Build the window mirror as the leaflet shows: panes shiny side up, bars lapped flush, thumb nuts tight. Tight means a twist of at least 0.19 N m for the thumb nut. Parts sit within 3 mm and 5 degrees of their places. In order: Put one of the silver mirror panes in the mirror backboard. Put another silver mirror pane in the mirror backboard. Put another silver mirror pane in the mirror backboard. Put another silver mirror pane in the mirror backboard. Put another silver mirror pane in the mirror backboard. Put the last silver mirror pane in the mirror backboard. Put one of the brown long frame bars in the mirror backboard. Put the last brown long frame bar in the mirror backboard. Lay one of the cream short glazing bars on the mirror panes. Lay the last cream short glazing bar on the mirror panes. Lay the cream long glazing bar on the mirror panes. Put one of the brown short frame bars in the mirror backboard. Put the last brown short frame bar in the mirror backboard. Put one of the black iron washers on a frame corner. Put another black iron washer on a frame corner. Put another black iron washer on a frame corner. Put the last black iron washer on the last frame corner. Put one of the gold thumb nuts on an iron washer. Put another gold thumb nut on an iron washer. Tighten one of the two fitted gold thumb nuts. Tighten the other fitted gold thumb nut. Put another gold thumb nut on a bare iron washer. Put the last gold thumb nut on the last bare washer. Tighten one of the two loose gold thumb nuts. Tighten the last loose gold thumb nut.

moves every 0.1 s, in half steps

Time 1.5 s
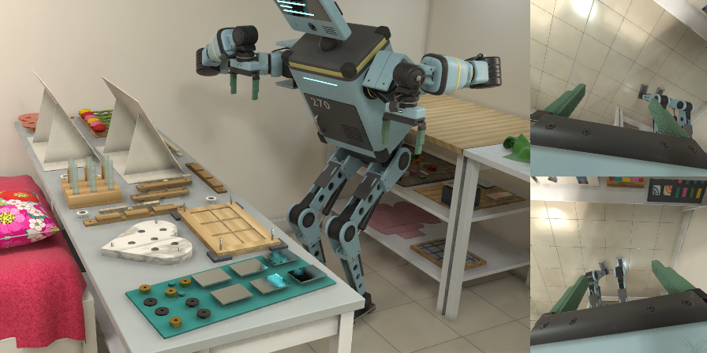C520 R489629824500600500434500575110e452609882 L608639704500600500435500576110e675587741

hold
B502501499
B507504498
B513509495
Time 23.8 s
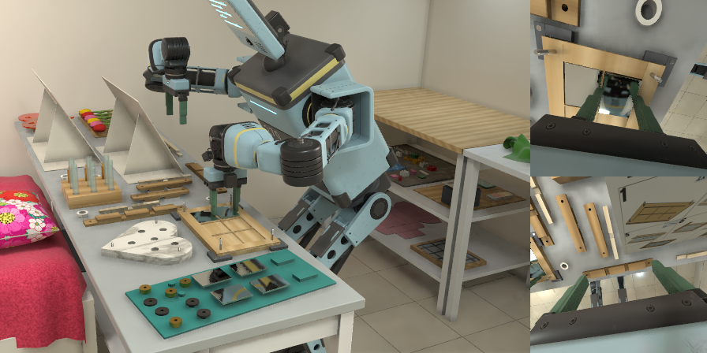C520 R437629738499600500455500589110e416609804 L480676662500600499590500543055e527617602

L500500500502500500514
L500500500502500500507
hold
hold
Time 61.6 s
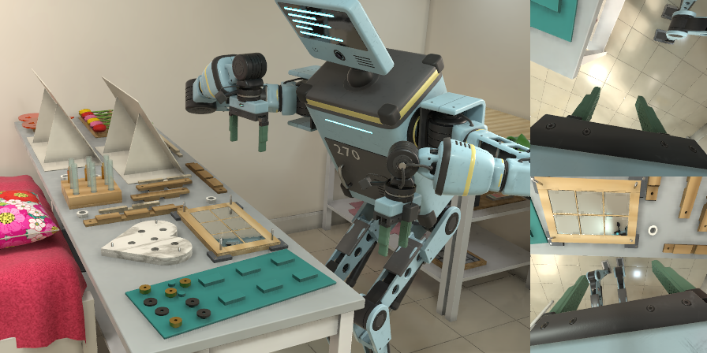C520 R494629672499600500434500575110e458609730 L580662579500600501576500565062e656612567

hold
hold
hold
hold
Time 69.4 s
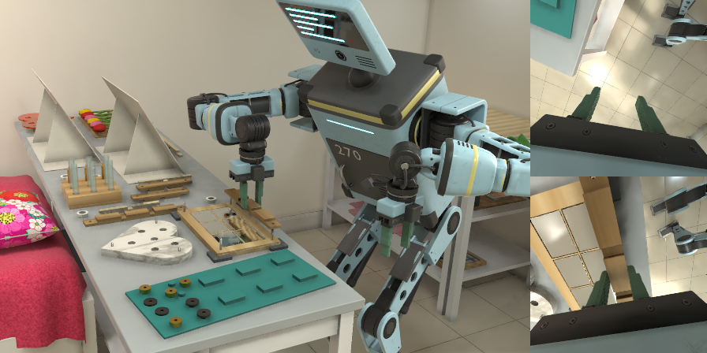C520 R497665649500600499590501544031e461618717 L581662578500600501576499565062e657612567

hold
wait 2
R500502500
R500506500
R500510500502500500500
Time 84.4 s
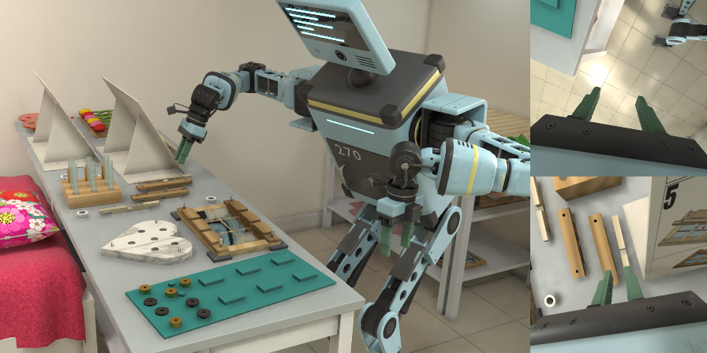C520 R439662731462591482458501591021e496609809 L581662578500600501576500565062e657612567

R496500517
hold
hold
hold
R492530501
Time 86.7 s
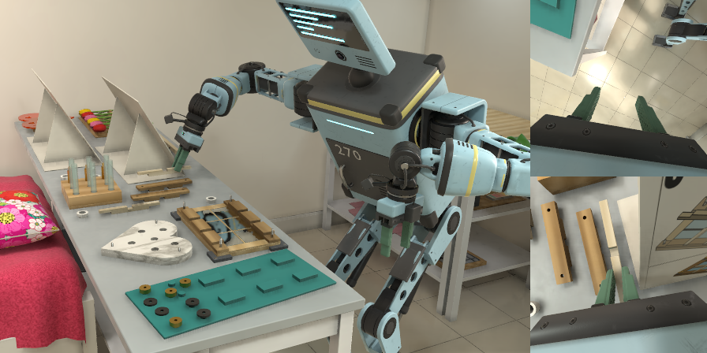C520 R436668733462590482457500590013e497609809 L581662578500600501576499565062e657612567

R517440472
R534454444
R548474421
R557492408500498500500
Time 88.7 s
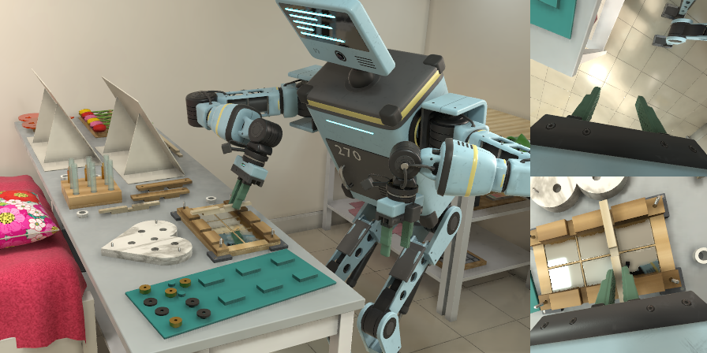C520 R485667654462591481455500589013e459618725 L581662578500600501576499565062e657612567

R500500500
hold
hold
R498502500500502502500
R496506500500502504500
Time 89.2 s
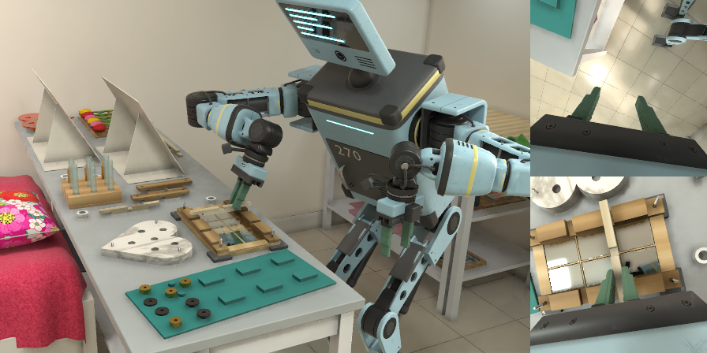C520 R485668654461590481456500590013e459618725 L581662578500600501576499565062e657612567

R496510498
R498510500
R500510500
R500510500
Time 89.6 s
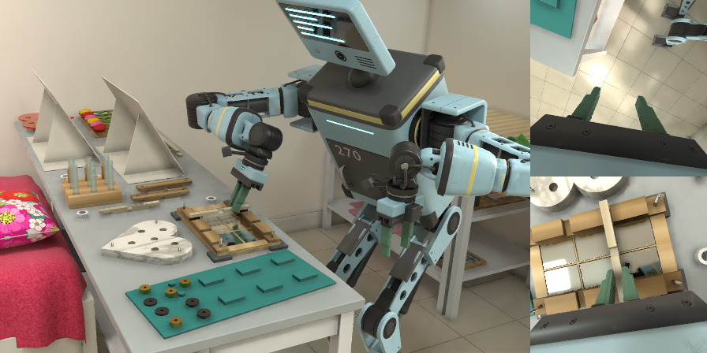C520 R485670653461590482456499590013e459619725 L581662578500600501576499565062e657612567

R500510500
R500510500
R500508500
R500510500
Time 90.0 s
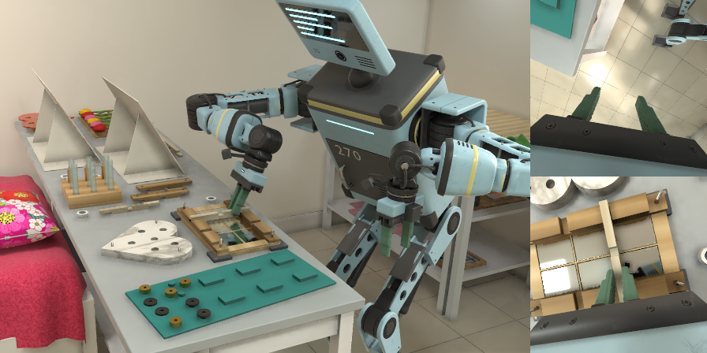C520 R485672653461590482456499590013e459620725 L581662578500600501576500565062e657612567

R500512500
R500510500
hold
R500500500
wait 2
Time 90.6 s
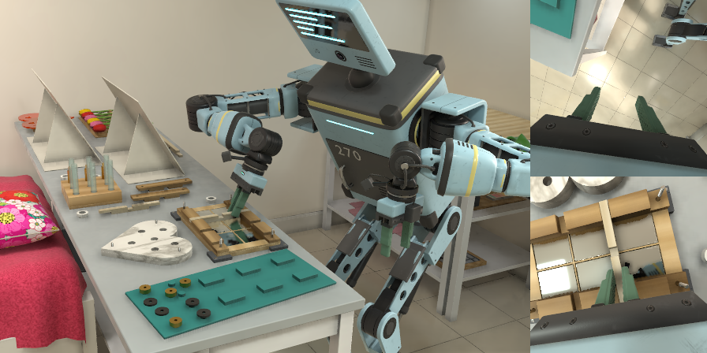C520 R485673653461590481456499590013e459621725 L581662578500600501576499565062e657612567

hold
hold
hold
R500500500500500500514
R500500500500500500509
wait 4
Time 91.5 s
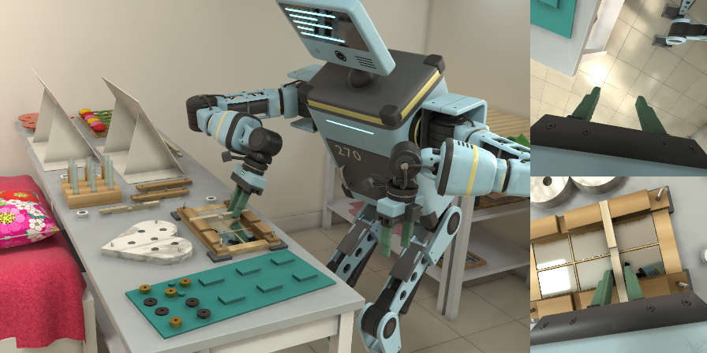C520 R485673653461590481456499590022e459621725 L581662578500600501576499565062e657612567

R500482500
R498462502500500498508
R485450506503500494500
R463450510505500489500
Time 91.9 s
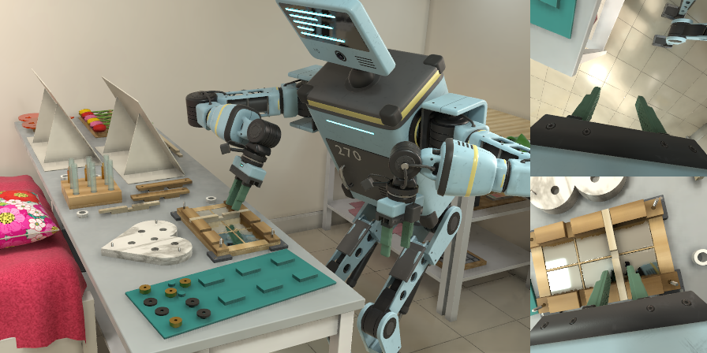C520 R483666654463591482456499590030e459617727 L581662578500600501576500565062e657612567

R428468520506500485500
R398490529508500483500
R387500532510500483500
R385502532510500483500
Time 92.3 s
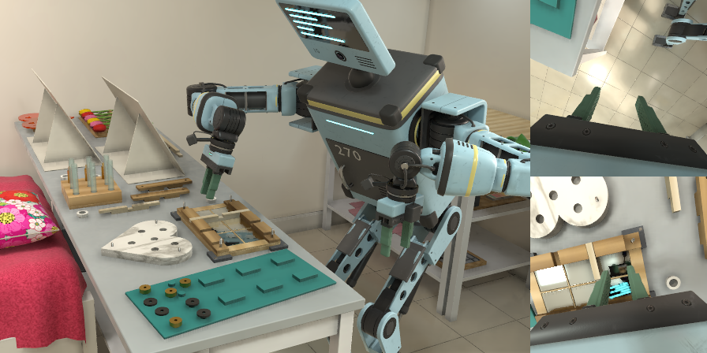C520 R464662660475596488456500590030e458614741 L581662578500600501576500565062e657612567

R385502532508500481500
R385500534508500481500
R387500534508500483500
R389502532508500485500
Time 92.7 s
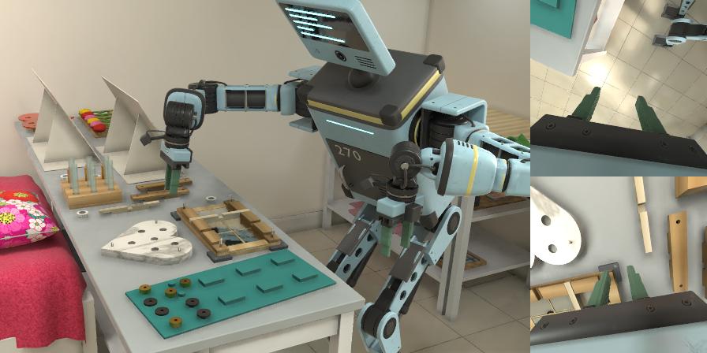C520 R441662666488599493456500590030e458614746 L581662578500600501576500565062e657612567

R402500528509500487500
R418500525507500487500
R439500516505500491500
R461500510504500496500
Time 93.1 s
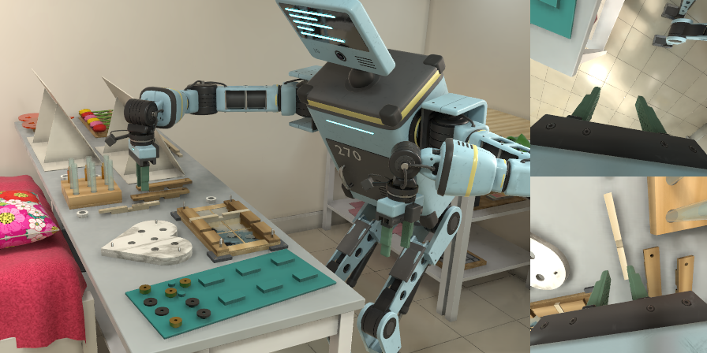C520 R420662673500600499456501590030e458614741 L581662578500600501576500565062e657612567

R482498504
R494498501
hold
hold
hold
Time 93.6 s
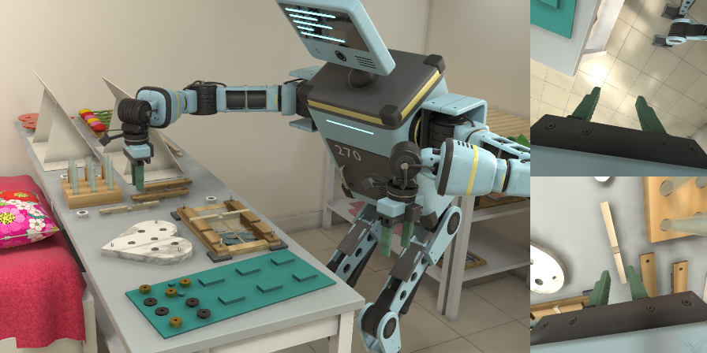C520 R417662673500600499456501590030e458613739 L581662578500600501576499565062e657612567

R502530502502500500500
R504558504e503516508
R504562504
R502550502500500502500
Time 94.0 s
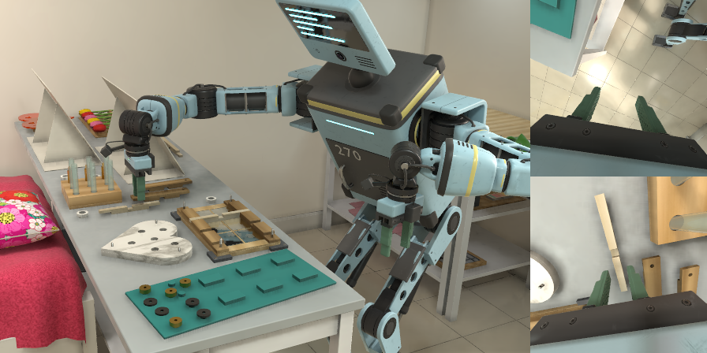C520 R418671674500600500456500590030e458616740 L581662578500600501576500565062e657612567

R502538500
R500526500
R500512500
hold
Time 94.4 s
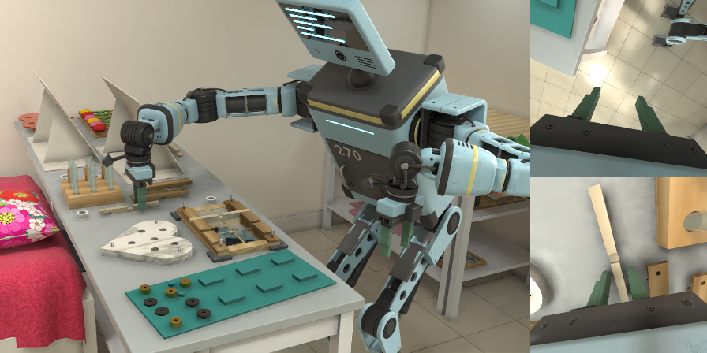C520 R418677674499600500456499590030e458619740 L581662578500600501576499565062e657612567

hold
R500500500500500500470
hold
hold
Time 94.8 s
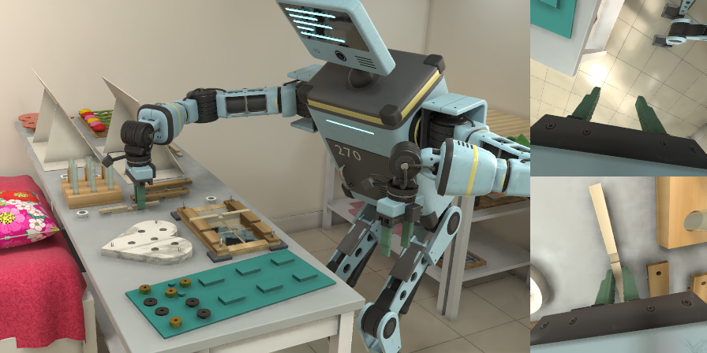C520 R418677674499600500456499590013e458619740 L581662578500600501576499565062e657612567

hold
hold
hold
R500482500
R500462500
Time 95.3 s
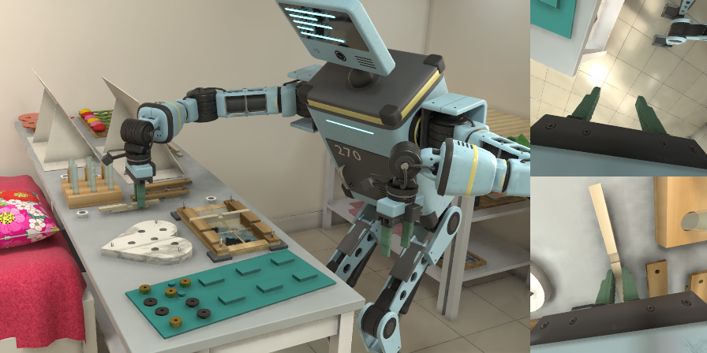C520 R418675674499600500456499590013e458618740 L581662578500600501576499565062e657612567

R500440500
R506430497
R534442482
R567460465
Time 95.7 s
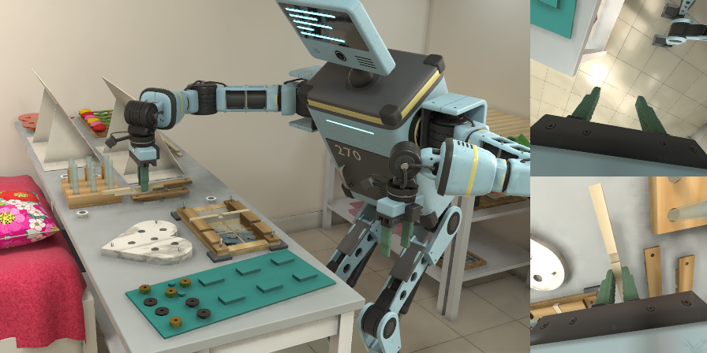C520 R424662671499600500456499590013e458613740 L581662578500600501576499565062e657612567

R590478452
R601494447
R605502445
R605500445498500498500e501496468
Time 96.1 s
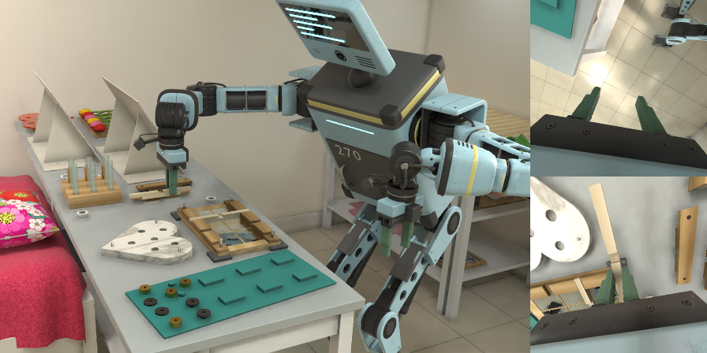C520 R446660659499600501456499590013e458613736 L581662578500600501576499565062e657612567

R605498447
R605498447
R605500445
R605502445
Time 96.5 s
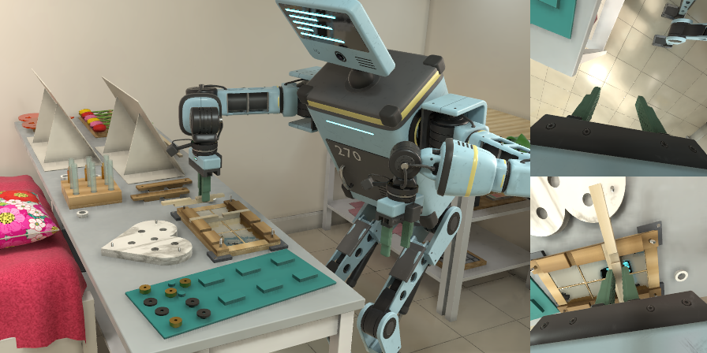C520 R466660649499600500456500590013e459613725 L581662578500600501576499565062e657612567

R605500447
R601500449
R586510457
R565522467
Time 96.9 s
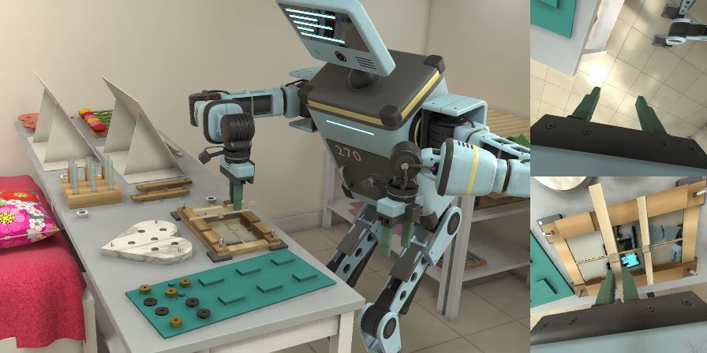C520 R489662637499600500456499590013e463614710 L581662578500600501576499565062e657612567

R536534480
R513538493
R502526500
hold
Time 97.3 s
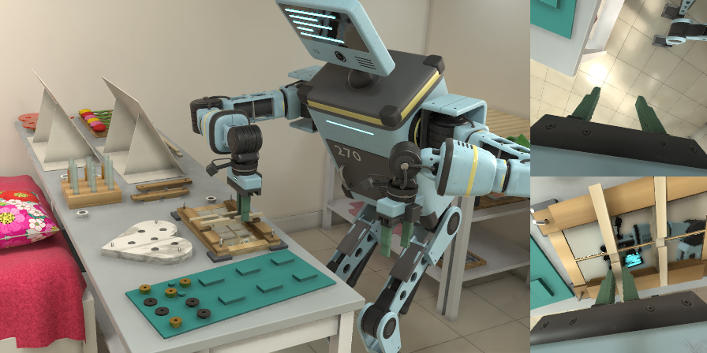C520 R493668635499600500456500590013e464618707 L581662578500600501576499565062e657612567

hold
R500500500500498500500
hold
hold
hold
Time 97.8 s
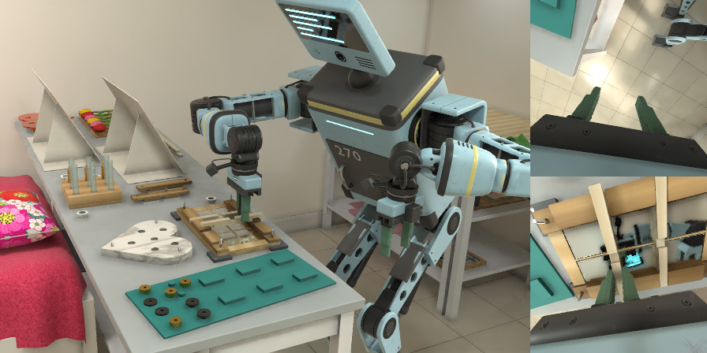C520 R493668635499600500455500589013e464618707 L581662578500600501576499565062e657612567

R498504498
R498508498
R500512500
R502512500
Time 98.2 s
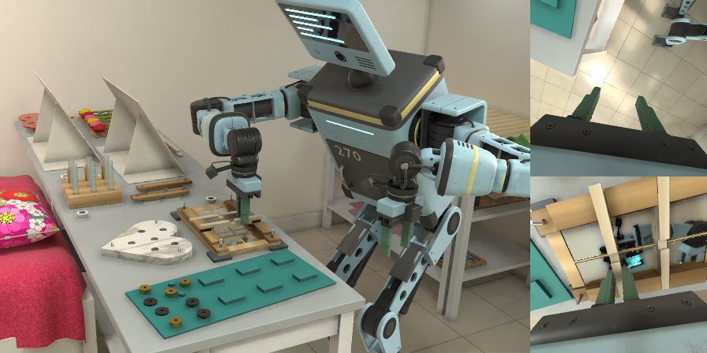C520 R492670635499600500455500589013e464619707 L581662578500600501576499565062e657612567

R500510500
R500510500
R500512500e500498502
R500512500
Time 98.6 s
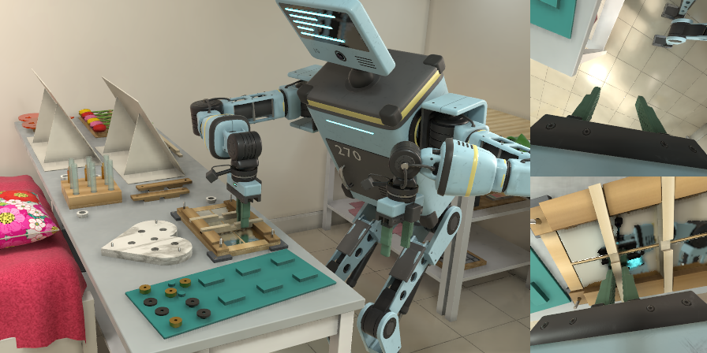C520 R492672635499600500455500589013e464620707 L581661578500600501576500565062e657612567

R500510500
R500512500
hold
R500500500
hold
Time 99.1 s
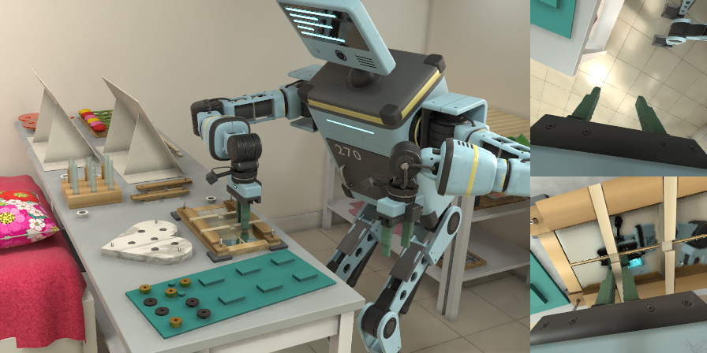C520 R492673635500600500455500589013e464620707 L581662578500600501576500565062e657612567

hold
hold
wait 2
R500500500500500500514
R500500500500500500509
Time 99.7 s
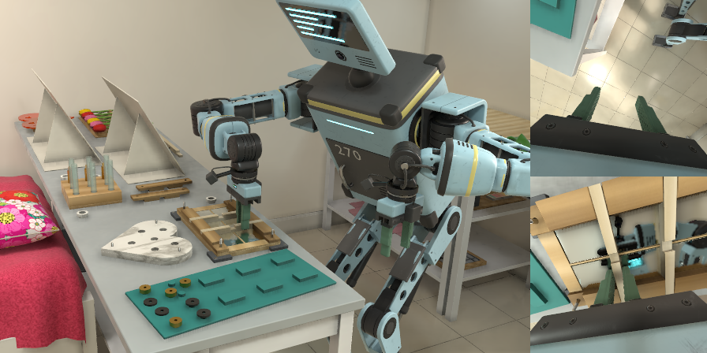C520 R492673635499600500455500589023e464620707 L581662578500600501576499565062e657612567

hold
hold
hold
hold
R500482500
